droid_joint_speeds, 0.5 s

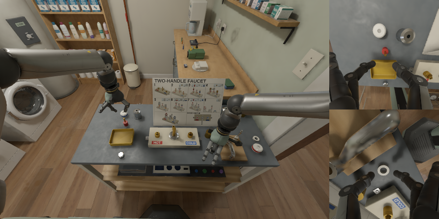R joints 97 46 -124 109 -60 -3 0, 462 -258 38, -3 1 -100, -87 49 3, 43, tips 0 -31 145, 23 103 129, 0 30 147, -23 102 129. L joints 106 30 -126 77 -65 19 -133, 626 265 141, 1 0 -100, 0 -100 0, 38, tips 0 29 145, 23 -103 129, 0 -28 147, -23 -103 129. Torso joints 763. Base. Head 1 47. Camera 135 1 689, 67 1 -74, 2 -100 0

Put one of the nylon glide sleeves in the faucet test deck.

[-0.03, -0.01, 0.00, -0.02, 0.02, -0.02, -0.01, 0.66, 0.000, 0.000, 0.000, 0.000, 0.000, 0.000, 0.000, 0.000, 0.000, 0.000, 0.000, 0.000, 0.00, 0.00, 0.00, 0.00, 0.00, 0.00, 0.00, 0.70, 0.000, 0.000, 0.000, 0.000, 0.000, 0.000, 0.000, 0.000, 0.000, 0.000, 0.000, 0.000, 0.000, 0.000, 0.000, 0.000, 0.00, 0.00]
